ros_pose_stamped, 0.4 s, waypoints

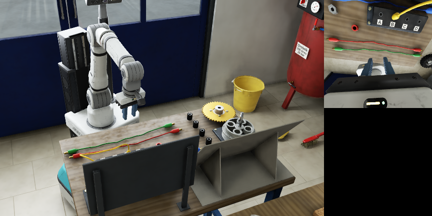R 478 -114 168, -14 1 -99, -11 -99 1, 31. Base. Camera 1393 -790 1030, -59 55 -59, 67 74 3
pose: {position: {x: 0.4779, y: -0.1135, z: 0.1676}, orientation: {x: 0.996, y: -0.056, z: -0.072, w: 0.000}}
gripper: {position: 0.0313}
base: {forward: 0.0000, left: 0.0000, turn_left: 0.000}

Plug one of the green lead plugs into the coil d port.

pose: {position: {x: 0.4190, y: -0.1867, z: 0.1395}, orientation: {x: 0.975, y: 0.140, z: -0.167, w: 0.030}}
base: {forward: 0.0002, left: 0.0000, turn_left: 0.000}
